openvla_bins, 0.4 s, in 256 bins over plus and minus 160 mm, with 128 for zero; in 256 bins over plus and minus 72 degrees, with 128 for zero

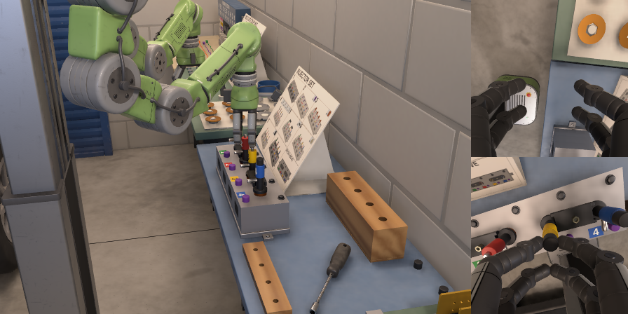R 25 -43 1304, 2 91 40, -9 40 -91, 12, tips 18 -13 147, 18 16 147, -18 7 144, -18 -6 144. L -143 -220 1695, 2 91 40, 96 -13 24, 55, tips 18 36 147, 18 -36 146, -18 -36 147, -18 37 146. Base. Camera 682, -2 -91 -41

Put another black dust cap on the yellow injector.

128 135 131 128 128 128 0 128 128 128 128 128 128 128 128 128 128 128 128 128 128 128 128 128 128 112 128 128 128 128 128 128 128 128 128 128 128 128 128 128 128
